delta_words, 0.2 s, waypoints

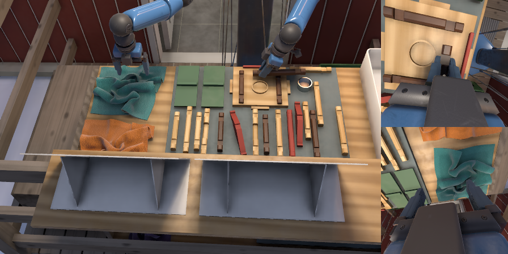R -295 1148 1056, 0 100 0, -100 0 7, 94. L 205 1298 1153, -38 93 2, 7 0 100, 19. Base. Camera 1366, -6 82 57, 100 7 0

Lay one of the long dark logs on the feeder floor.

R right 0 L left 28 up 11 away 3 tipaway 1 cw 1 tipleft 2 close 19 B500500500
